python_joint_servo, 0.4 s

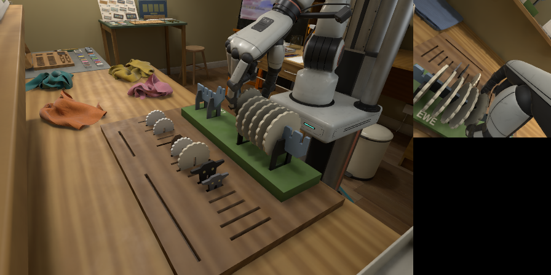R joints -25 -12 126 -43 43 31, 519 146 168, 0 -10 -99, 100 1 0, 52, tips 22 15 177, 21 114 178, 9 64 89, -15 61 80, -31 59 72. Torso joints 417. Camera 912 583 405, -45 -72 -52, -86 52 3
arm.servo_j([-0.428, -0.203, 2.193, -0.749, 0.757, 0.545])
arm.gripper.move(0.052)
arm.move_thumb(0.022, 0.015, 0.177)
arm.move_index(0.021, 0.114, 0.178)
arm.move_middle(0.009, 0.064, 0.089)
arm.move_ring(-0.015, 0.061, 0.080)
arm.move_little(-0.031, 0.059, 0.072)
torso.move(0.417)

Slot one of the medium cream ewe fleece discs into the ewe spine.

arm.servo_j([-0.428, -0.181, 2.232, -0.781, 0.693, 0.623])
arm.gripper.move(0.037)
arm.move_thumb(0.023, 0.036, 0.175)
arm.move_index(0.023, 0.093, 0.176)
arm.move_middle(0.009, 0.063, 0.089)
arm.move_ring(-0.014, 0.061, 0.080)
arm.move_little(-0.030, 0.059, 0.073)
